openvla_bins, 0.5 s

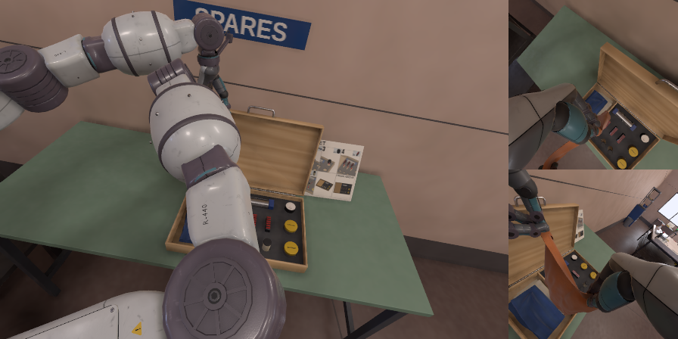R -125 -30 712, -27 72 64, 95 10 29, 0, tips 21 51 154, 30 64 155, 8 60 154. L -97 -193 827, 52 77 38, 77 -24 -58, 0, tips 21 -54 152, 31 -67 156, 7 -52 149. Base. Camera 928, 13 -73 -67

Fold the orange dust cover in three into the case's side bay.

132 144 142 128 128 128 1 128 128 128 128 128 128 128 128 128 118 144 144 130 115 117 1 128 128 128 128 128 128 128 128 128 128 128 128
